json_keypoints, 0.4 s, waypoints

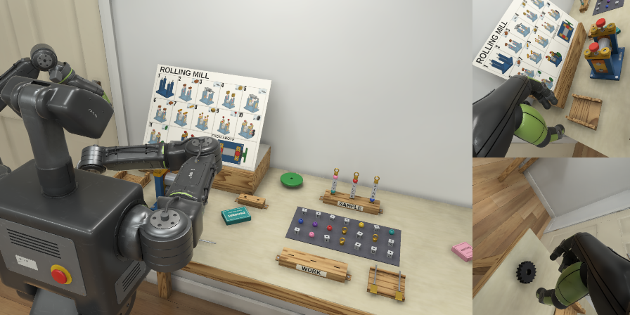R 314 233 64, 35 2 -94, -6 100 0, 34, tips 15 13 124, 15 81 125, 7 43 74, -10 40 66, -21 40 59. L 454 262 272, 0 0 -100, -71 70 0, 35, tips 15 -22 124, 24 -71 125, 6 -72 125, -10 -40 66, -21 -39 59. Base. Camera -484 -546 821, 81 29 -51, 35 -94 2
{"right": {"points": [272.0, 231.1, 176.5, 315.1, 206.3, 64.0, 311.9, 260.7, 64.0], "thumb": [14.6, 12.6, 124.0], "index": [14.9, 81.0, 125.3], "middle": [6.7, 43.1, 74.4], "ring": [-9.7, 40.2, 65.9], "little": [-21.1, 39.6, 59.4]}, "left": {"points": [454.9, 262.3, 391.9, 434.9, 281.5, 272.0, 473.8, 243.1, 271.8], "thumb": [15.2, -21.8, 124.4], "index": [23.9, -71.2, 125.0], "middle": [6.4, -71.7, 125.1], "ring": [-9.7, -40.1, 65.6], "little": [-21.0, -39.4, 59.2]}, "base": [0.0, 0.0, 0.000]}

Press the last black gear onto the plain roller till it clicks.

{"right": {"points": [269.3, 230.6, 161.5, 312.6, 206.0, 48.9, 308.9, 260.5, 48.8], "thumb": [14.7, 12.4, 124.0], "index": [15.0, 80.8, 125.3], "middle": [6.7, 43.1, 74.5], "ring": [-9.7, 40.1, 65.5], "little": [-20.9, 39.5, 59.4]}, "left": {"points": [454.8, 262.0, 391.9, 434.8, 281.3, 272.0, 473.9, 242.7, 271.8], "thumb": [15.1, -22.0, 124.4], "index": [23.9, -71.6, 125.0], "middle": [6.3, -71.8, 125.1], "ring": [-9.8, -40.1, 65.7], "little": [-20.8, -39.4, 59.3]}}
